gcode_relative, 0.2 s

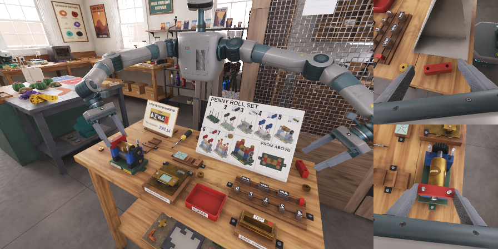R 768 -63 117, 0 51 -86, 100 0 0, 80. L 421 717 80, 22 -65 -72, -94 -33 1, 104. Base. Camera 1173 557 538, -76 -46 -46, -51 86 -1

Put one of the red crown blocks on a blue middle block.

T1 G91 G1 X0.1 Y-1.1 Z-1.2 A-0.3 B0.1 C0.2 S69.5
